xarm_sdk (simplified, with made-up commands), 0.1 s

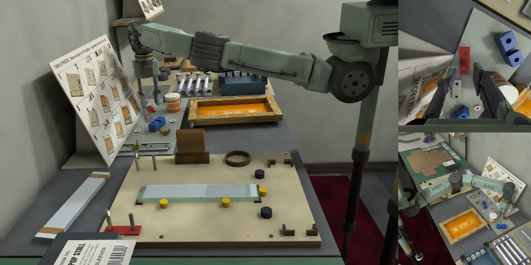R 821 -276 49, 0 0 -100, -91 -41 0, 37. Base. Camera 529 888 454, 9 -90 -42, -100 -7 -7
arm.set_servo_cartesian([820.5, -276.1, 49.1, 179.9, 0.1, -65.9])
arm.set_gripper_position(263)
base.move(0.0, 0.0, 0.0)

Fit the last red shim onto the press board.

arm.set_servo_cartesian([821.5, -276.0, 41.1, 179.9, 0.0, -65.9])
